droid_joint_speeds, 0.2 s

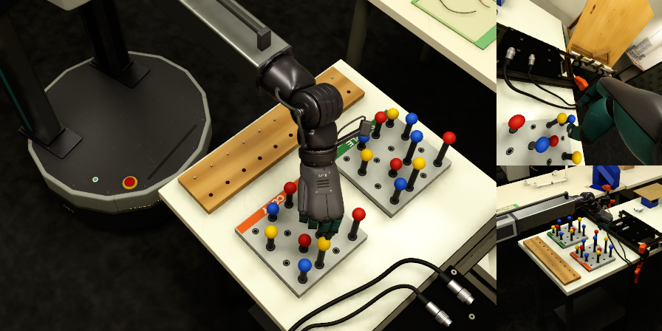R joints 15 91 309 -23 -61 41, 896 -276 199, 0 0 -100, 64 -76 0, 20, tips 15 20 122, 15 75 123, 7 34 82, -8 30 73, -18 31 64. Torso joints 628. Base. Camera 1087 -784 1239, -31 43 -85, 82 57 -1

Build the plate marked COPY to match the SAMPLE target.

[-0.11, 0.16, -0.117, -0.03, -0.19, 0.05, 0.78, 0.000, 0.000, 0.000, 0.000, 0.000, 0.000, 0.000, 0.000, 0.005, -0.003, 0.005, 0.011, -0.001, 0.002, 0.014, 0.000, 0.000, 0.000, 0.00]
